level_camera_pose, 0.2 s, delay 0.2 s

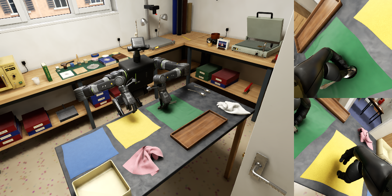R -163 741 1011, -5 100 7, 59 9 -80, 26, tips 15 26 124, 23 67 125, 6 67 125, -10 40 66, -21 39 60. L 60 790 1094, -14 94 31, -52 -34 78, 0, tips 15 -37 124, 23 -51 125, 6 -50 125, -10 -43 56, -22 -42 51. Base. Camera 823, -4 54 84, 100 8 0
R459685503495600507559509420026t500500500i500500500m500500500r500500500l500500500 L515698523486594531448466578000t500500500i500500500m500500500r500500500l500500500 B500500500

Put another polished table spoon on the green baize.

Ri501500500l500500499 L515698523486594531448466578004t500503500i500496500m500496500l501500500
